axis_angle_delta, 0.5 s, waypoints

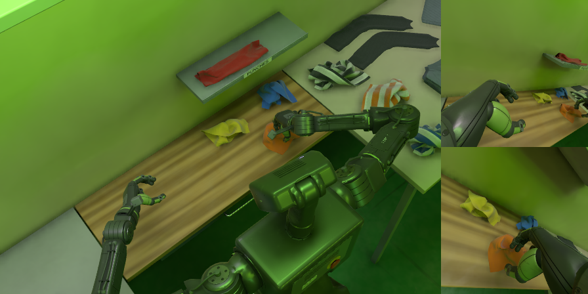R 426 -331 896, 4 -1 -100, 95 -30 4, 34, tips 15 22 124, 24 71 125, 6 72 125, -10 41 66, -21 39 60. L 448 167 1042, -2 -81 -58, -100 6 -5, 46, tips 15 -17 124, 23 -77 125, 7 -77 125, -10 -40 66, -22 -39 60. Base. Camera -325 439 2433, 46 -31 -83, -62 -79 -5

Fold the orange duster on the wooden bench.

right position: 0.3 0.2 -5.4; rotation: -0.04 0.23 -0.97 5.6; gripper: 3.4; thumb: 0.0 0.0 0.0; middle: 0.0 0.0 0.0; ring: 0.0 0.0 0.0; little: 0.0 0.0 -0.1
left position: 0.0 1.4 -3.9; rotation: -0.85 0.36 0.39 7.0; gripper: 4.5; thumb: 0.0 0.0 0.0; index: 0.0 0.1 -0.1; middle: 0.0 0.0 0.0; ring: 0.0 0.0 -0.1; little: 0.0 0.0 -0.1
